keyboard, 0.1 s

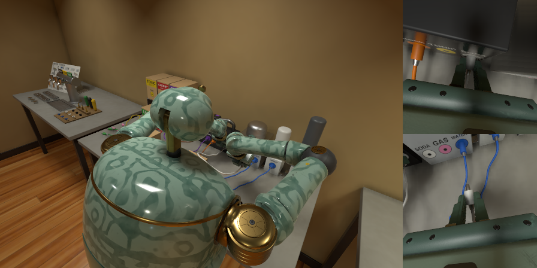R 226 601 742, 34 83 43, 79 -1 -61, 16. L 173 669 984, 32 85 43, 80 1 -60, 16. Base. Camera 732, 2 51 86, 100 -4 0

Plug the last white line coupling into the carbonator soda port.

R> x16 L> s1 x16
